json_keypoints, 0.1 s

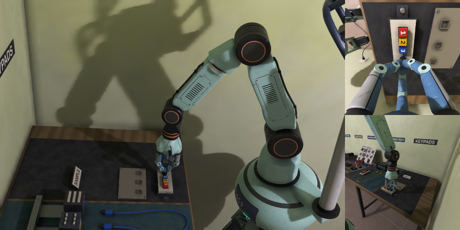R 316 -176 906, 1 -1 -100, 65 -76 1, 0, tips 0 -7 148, 7 3 147, -6 3 147. Base. Camera 841 827 1883, -39 -74 -55, -91 40 11
{"arm": {"points": [315.3, -174.8, 1025.7, 309.6, -168.0, 905.6, 322.6, -183.2, 905.8], "thumb": [0.0, -7.2, 147.8], "index": [6.6, 3.2, 146.7], "middle": [-5.7, 3.2, 146.8]}, "base": [0.0, 0.0, 0.000]}

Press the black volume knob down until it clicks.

{"arm": {"points": [315.6, -175.1, 1011.6, 309.5, -167.9, 891.6, 322.5, -183.1, 891.7], "thumb": [0.0, 0.4, 144.3], "index": [0.2, -0.2, 143.6], "middle": [1.7, -0.9, 143.5]}}
